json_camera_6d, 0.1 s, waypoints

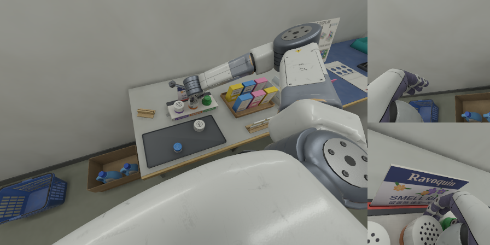R 57 -125 719, 0 55 84, 31 -80 52, 55, tips 15 11 125, 24 80 126, 6 81 126, -10 40 66, -21 39 60. L -437 -23 199, 0 55 84, 73 57 -37, 96, tips 15 12 123, 21 -106 124, 4 -106 125, -13 -107 122, -28 -104 102. Base. Head -26 57. Camera 605, 0 -54 -84
{"right": {"position": [0.057, -0.125, 0.719], "rotation": [-0.949, -0.261, 0.176, 0.314, -0.796, 0.518], "gripper": 0.055, "thumb": [0.015, 0.011, 0.125], "index": [0.024, 0.080, 0.126], "middle": [0.006, 0.081, 0.126], "ring": [-0.010, 0.040, 0.066], "little": [-0.021, 0.039, 0.060]}, "left": {"position": [-0.437, -0.023, 0.199], "rotation": [0.679, -0.613, 0.403, 0.734, 0.569, -0.370], "gripper": 0.096, "thumb": [0.015, 0.012, 0.123], "index": [0.021, -0.106, 0.124], "middle": [0.004, -0.106, 0.125], "ring": [-0.013, -0.107, 0.122], "little": [-0.028, -0.104, 0.102]}, "base": [0.000, 0.000, 0.000], "head": [-0.455, 0.995]}

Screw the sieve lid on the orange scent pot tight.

{"right": {"position": [0.057, -0.124, 0.718], "rotation": [-0.908, -0.349, 0.232, 0.420, -0.761, 0.495], "gripper": 0.039, "thumb": [0.015, 0.018, 0.125], "index": [0.023, 0.077, 0.125], "middle": [0.007, 0.077, 0.125], "ring": [-0.010, 0.040, 0.064], "little": [-0.021, 0.039, 0.058]}, "left": {"position": [-0.437, -0.024, 0.200], "rotation": [0.682, -0.616, 0.395, 0.732, 0.571, -0.373], "gripper": 0.096, "thumb": [0.015, 0.012, 0.123], "index": [0.021, -0.106, 0.124], "middle": [0.004, -0.106, 0.125], "ring": [-0.013, -0.107, 0.122], "little": [-0.028, -0.104, 0.102]}, "base": [0.000, 0.000, -0.001], "head": [-0.469, 0.986]}
